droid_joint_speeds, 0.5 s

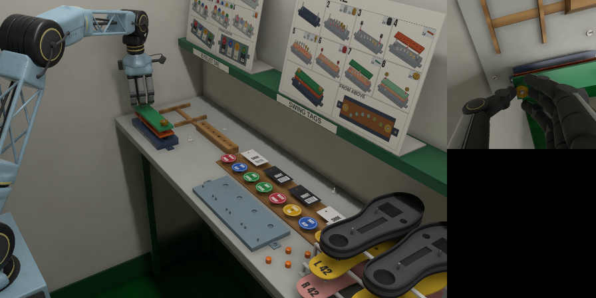R joints -27 32 8 73 -4 76 143, 704 396 102, 0 0 -100, -32 -95 0, 21, tips 0 -22 175, 30 13 176, 0 22 179, -30 11 176. Torso joints 257. Base. Camera 68 -1015 783, 50 70 -51, 81 -58 -1

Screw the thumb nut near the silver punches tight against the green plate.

[0.01, 0.00, 0.02, 0.00, -0.01, 0.00, 0.35, 0.96, 0.000, 0.000, 0.000, 0.000, 0.000, 0.000, 0.000, 0.000, 0.000, 0.000, 0.000, 0.000, 0.001, 0.000, 0.000, 0.000]
